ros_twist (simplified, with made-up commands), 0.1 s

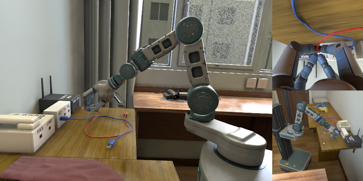R 698 32 67, 71 20 -68, 27 81 53, 12, tips 0 -21 156, 21 0 156, 0 10 151, -9 0 151. Base. Camera 167 639 321, 41 -89 -21, -90 -43 6

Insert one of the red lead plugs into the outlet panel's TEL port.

twist: {linear: {x: 0.063, y: 0.057, z: -0.036}, angular: {x: 0.02, y: -0.05, z: 0.57}}
gripper: {position: 0.000}
thumb: {thumb_x: 0.000, thumb_y: 0.000, thumb_z: 0.000}
index: {index_x: 0.000, index_y: 0.000, index_z: 0.000}
middle: {middle_x: 0.000, middle_y: 0.000, middle_z: 0.000}
ring: {ring_x: 0.000, ring_y: 0.000, ring_z: 0.000}
cmd_vel: {linear: {x: 0.000, y: 0.000}, angular: {z: 0.00}}
